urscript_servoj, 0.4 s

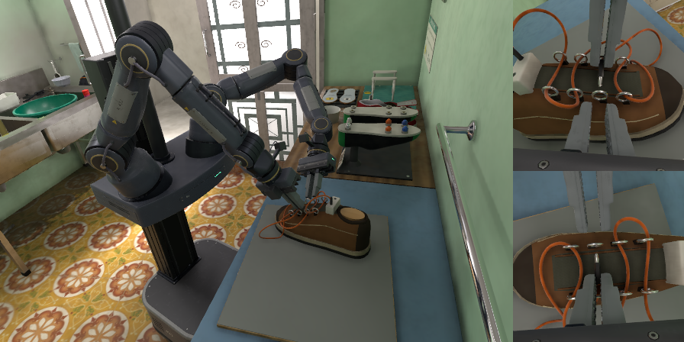R joints -31 48 -13 106 21 4 84, 514 28 117, 40 35 -85, 90 2 43, 5. L joints 49 63 50 101 -6 26 58, 519 101 103, 26 -82 -51, -90 -2 -43, 14. Torso joints 513. Base. Camera 877 -568 672, -54 65 -53, 80 58 -11
servoj([-0.5470, 0.8389, -0.2220, 1.8461, 0.3646, 0.0779, 1.4674]) # right
rq_move(243) # right
servoj([0.8615, 1.1066, 0.8677, 1.7562, -0.1114, 0.4475, 1.0103]) # left
rq_move(223) # left
set_torso([0.513])
set_base([0.000, 0.000, 0.0000])

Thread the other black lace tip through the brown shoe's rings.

servoj([-0.5198, 0.8660, -0.1706, 1.8249, 0.3721, 0.0579, 1.4616]) # right
rq_move(255) # right
servoj([0.8503, 1.1148, 0.8619, 1.7542, -0.1121, 0.4368, 1.0110]) # left
